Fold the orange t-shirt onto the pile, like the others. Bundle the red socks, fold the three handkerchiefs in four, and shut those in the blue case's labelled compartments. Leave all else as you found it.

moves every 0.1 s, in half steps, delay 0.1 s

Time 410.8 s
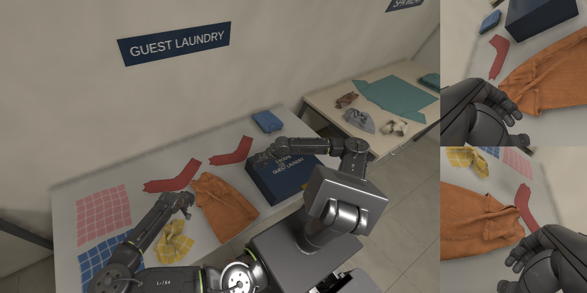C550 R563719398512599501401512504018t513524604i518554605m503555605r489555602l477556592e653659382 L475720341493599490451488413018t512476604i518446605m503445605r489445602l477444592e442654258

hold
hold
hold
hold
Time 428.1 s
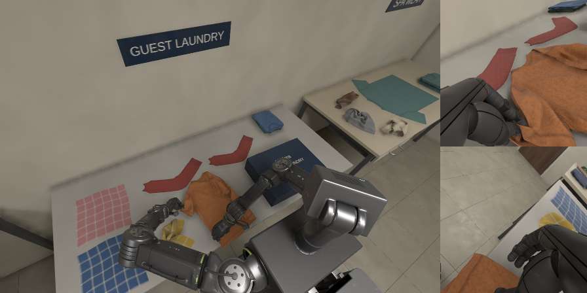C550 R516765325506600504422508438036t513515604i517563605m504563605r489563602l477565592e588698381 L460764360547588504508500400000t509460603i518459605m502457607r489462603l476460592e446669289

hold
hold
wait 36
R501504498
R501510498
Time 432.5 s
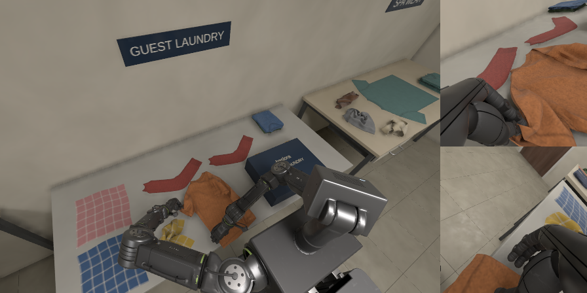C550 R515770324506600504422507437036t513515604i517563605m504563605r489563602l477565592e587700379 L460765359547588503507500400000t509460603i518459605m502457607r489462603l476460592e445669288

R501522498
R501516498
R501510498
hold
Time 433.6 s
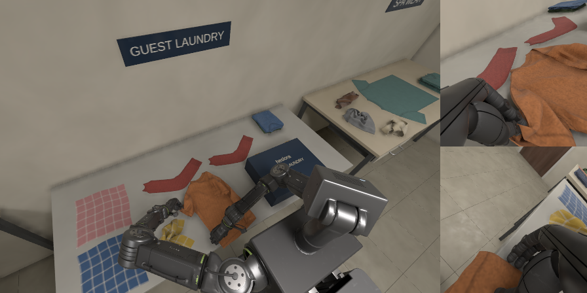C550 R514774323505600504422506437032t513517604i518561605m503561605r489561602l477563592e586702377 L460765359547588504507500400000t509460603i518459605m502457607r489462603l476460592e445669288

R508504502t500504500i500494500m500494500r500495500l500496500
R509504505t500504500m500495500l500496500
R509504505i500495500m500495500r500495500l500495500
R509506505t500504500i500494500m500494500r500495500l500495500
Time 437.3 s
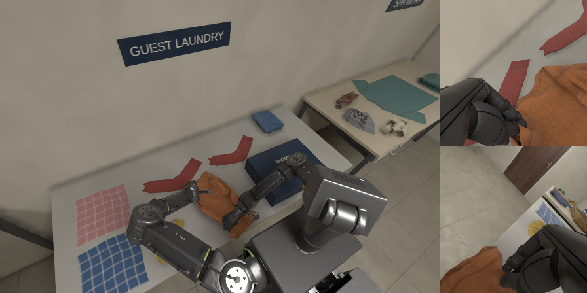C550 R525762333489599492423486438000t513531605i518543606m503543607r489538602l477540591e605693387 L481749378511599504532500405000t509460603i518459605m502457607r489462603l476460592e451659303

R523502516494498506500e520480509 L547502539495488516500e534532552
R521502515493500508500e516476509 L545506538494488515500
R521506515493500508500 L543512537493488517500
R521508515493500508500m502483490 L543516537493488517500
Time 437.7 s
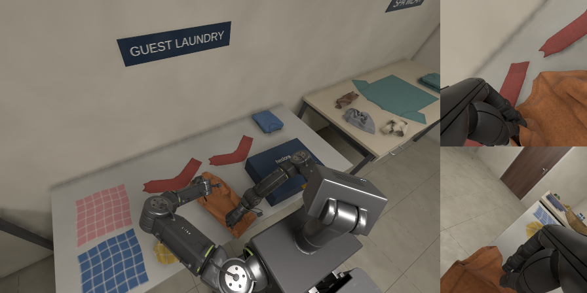C550 R529763337484598487424480438000t513531605i518543606m503543607r489538602l477540591e610689389 L489750386500600500540500408000t509460603i518459605m502457607r489462603l476460592e459664315

R520510516493500508500e510484506 L543522537493488517500
R519510515493500508500e521498500 L542524536493488517500
R515512513494502506500 L539528532493488517500
R516514512495500509500 L538530531493488517500e567544548
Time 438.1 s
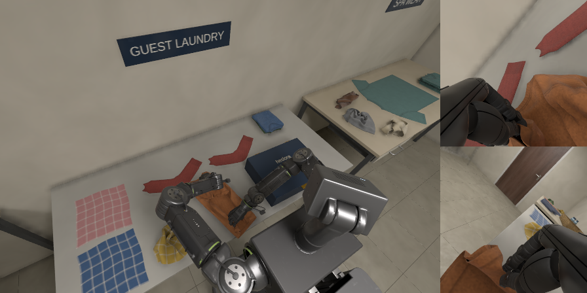C550 R532765340480597483425474439000t513531605i518543606m503543607r489538602l477540591e613688390 L496754392491599494547499412000t509460603i518460605m502457607r489462603l476460592e470668325

R516516509493500508500 L533534526492486518500e566554538
R516518509492500509500 L530536524490486517500
R512516507493500508500 L526534520491488516500
R510514506496500507500 L520528514493490512500
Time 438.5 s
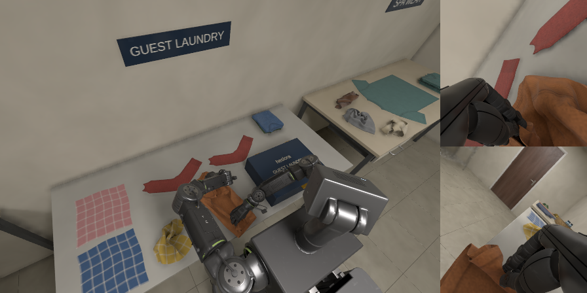C550 R535768342475595479427468440000t513531605i518543606m503544607r489538602l477540591e623697384 L501761397482597487554499416000t508460603i518460605m502457607r489462603l476460592e482677332

L512516507
hold
hold
hold
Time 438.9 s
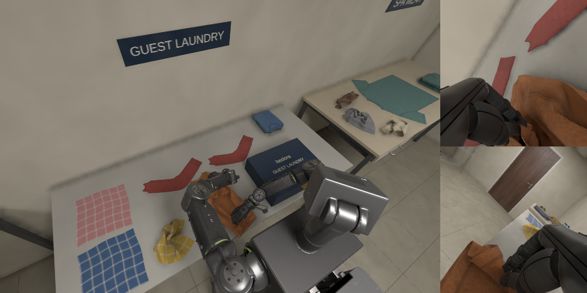C550 R536769343474594478427466440000t513531605i518543606m503544607r489538602l477540591e625699382 L503763398479597485556500417000t508460603i518460605m502457607r489462603l476460592e486679333

hold
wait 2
L497500498
R498498496
hold
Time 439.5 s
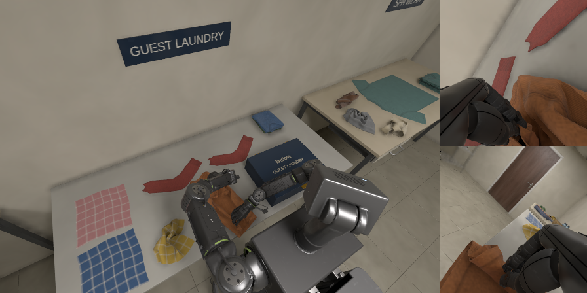C550 R536769342474594478427466441000t513531605i518543606m503544607r489538602l477540591e625699383 L503763398479597485556500417000t508460603i518460605m502457607r489462603l476460592e486679333

hold
hold
hold
L499498497
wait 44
R503504499499500502500
R503510502498500503500
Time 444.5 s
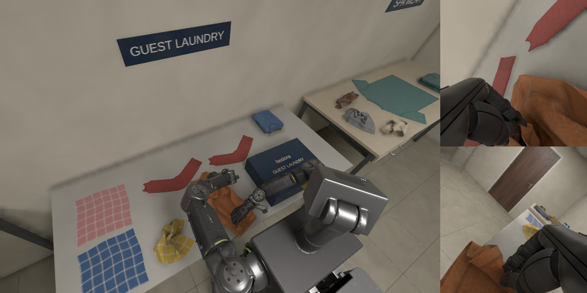C550 R535769342474594478427466440000t513531605i518543606m503544607r489538602l477540591e625700382 L502763398479597485556500417000t508460603i518460605m502457607r489462603l476460592e486679333

R507514504497500505500
R507512504497500505500
R506508501
hold
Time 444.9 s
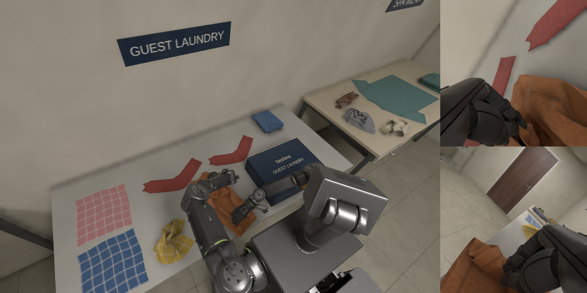C550 R536771343471593477428463441000t513531605i518543606m503544607r489538602l477540591e628703379 L502763398479597485556500417000t508460603i518460605m502457607r489462603l476460592e486679333

hold
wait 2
Rt507543471i497474485m501484490r500501500l500501501
Rt504529485i499485493m500492494r500506500l499506501
Rt500506497i500502498m500505497r499512500l499511501
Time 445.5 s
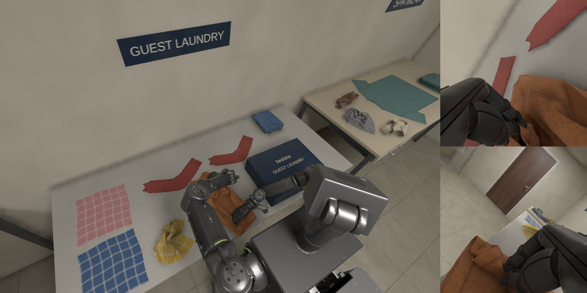C550 R537771343471593477428463441000t513531605i517544606m503544607r489539602l476541592e628703379 L502763398479597485556500417000t508460603i518460605m502457607r489462603l476460592e486679333

Rt500493500i500512500m500511498r500513500l500514500
Rt501491500i502512500m501511499r501508500l500510500
Rt500489501i501510499m501509500r501507500
Rt500495500i501503499m500503500l501504499
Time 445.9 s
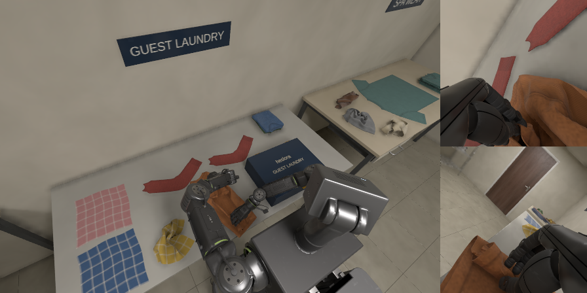C550 R537771343471593477428463441018t513525604i518556606m503555605r490552602l476554592e628703379 L502763398479597485556500417000t508460603i518460605m502457607r489462603l476460592e486679333

Rt500499500i500499499m500500501
Ri500498500
Rm500499500
Ri500499501
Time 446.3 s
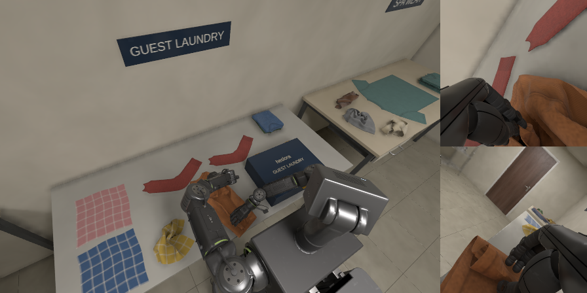C550 R537771343471593477428463441019t513524604i518555605m503555606r490555602l477557591e628703379 L502763398479597485556500417000t508460603i518460605m502457607r489462603l476460592e486679333

hold
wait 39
R503496502501500498500
R508494507503500495500
R514488512505500491500
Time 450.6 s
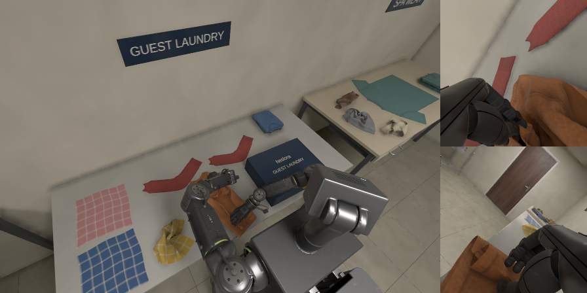C550 R537771343471593477428463441018t513524604i518554606m503555605r490555602l477557591e628703379 L502763398479597485556500417000t508460603i518460605m502457607r489462603l476460592e486679333

R515480513508502491500e497456529
R519466515511504485500
R519454518515508481500
R522442522518512478500e481396549
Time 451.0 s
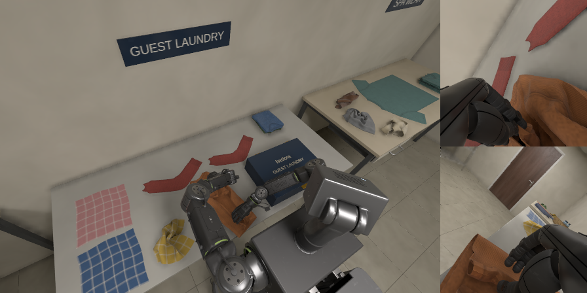C550 R540767347477596482425471441018t513524604i518554606m503555605r490555602l477557591e627691386 L502763398479597485556500417000t508460603i518460605m502457607r489462603l476460592e486680333

R524434526518514478500e502408533
R531430534513520478500e531432514
R536428542512526479500
R541430554509532480500
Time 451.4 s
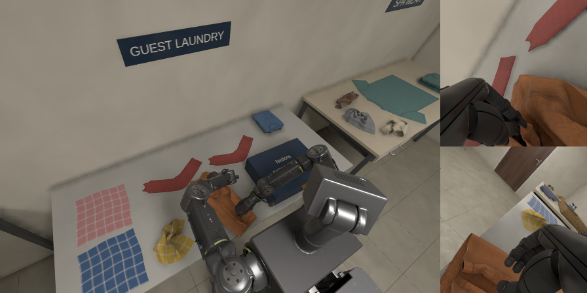C550 R545756353489599493417487447018t513524604i518554606m503555605r490555602l477557591e631678390 L502763398479597485556500417000t508460603i518460605m502457607r489462603l476460592e486679333

R542430559509534480500
R544432565509534480500
R543432566508532482500
R542434568507530483500
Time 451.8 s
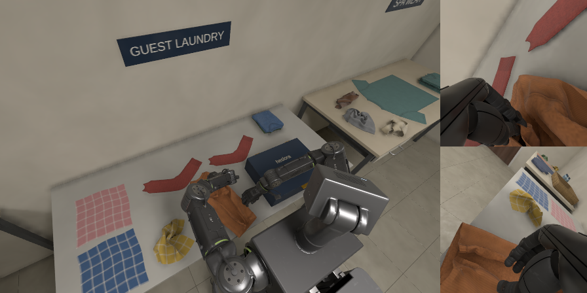C550 R554744364500600500407500464018t513524604i518554606m503555605r490555602l477557591e642670387 L502763398479597485556500417000t508460603i518460605m502457607r489462603l476460592e486679333

R538434570505526484500
R535434571503522488500
R530432575502520489500
R527436573502518492500
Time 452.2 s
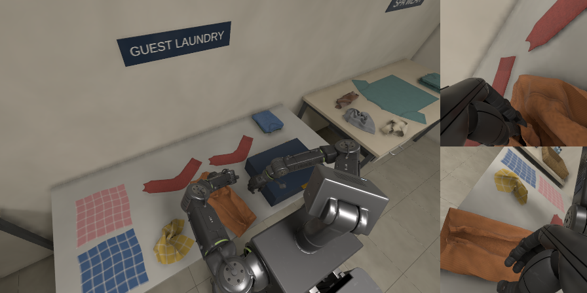C550 R561732377508600502402508480018t513524604i518554606m503555605r490555602l477557591e651663384 L502763398479597485556500417000t508460603i518460605m502457607r489462603l476460592e486679333

R524440570502516492500
R520446560502512492500
R517454551501510494500
R510470531e501484498
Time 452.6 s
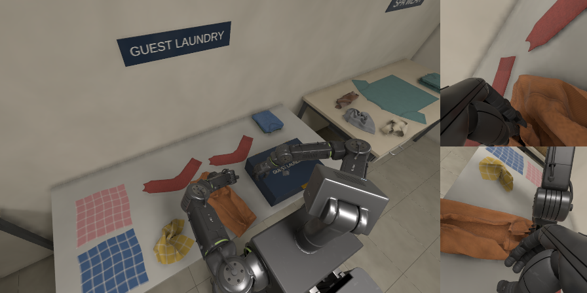C550 R565722389513599502401513489018t513524604i518554606m503555605r490555602l477557591e654659381 L502763398479597485556500417000t508460603i518460605m502457607r489462603l476460592e486679333

R505484515
hold
hold
hold
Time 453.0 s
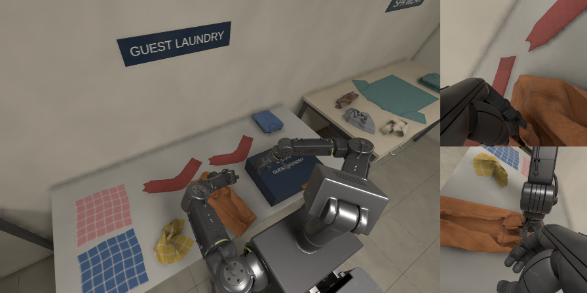C550 R567720392514599501401514491018t513524604i518554606m503555605r490555602l477557591e654658381 L502763398479597485556500417000t508460603i518460605m502457607r489462603l476460592e486679333

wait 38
L503500499
L507504504
L510506506
L512506507
L509506508
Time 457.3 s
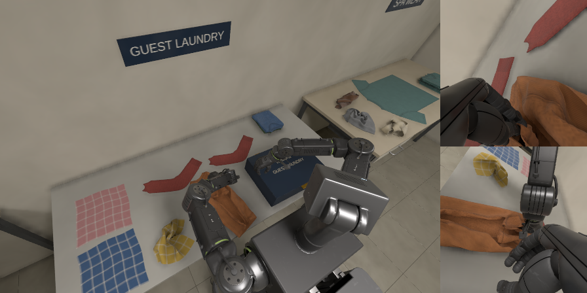C550 R567720392514599501401514491018t513524604i518554606m503555605r490555602l477557591e654658381 L504764399479597485556500417000t508460603i518460605m502457607r489462603l476460592e488681334

L509506508
hold
hold
L501498498
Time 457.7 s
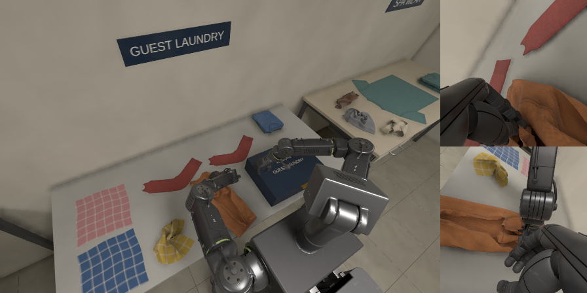C550 R567720392514599501401514491018t513524604i518554606m503555605r490555602l477557591e654658381 L505765401479597485556500417000t508460603i518460605m502457607r489462603l476460592e490682334

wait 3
Lt511464474i496522487m503517490r500499500
Lt507480488i498510494m502508494r500494500l499495500
Lt505503499i499494499m501495498r499488500l499490500
Lt504514502i499485502m501490500r500487500l500488500
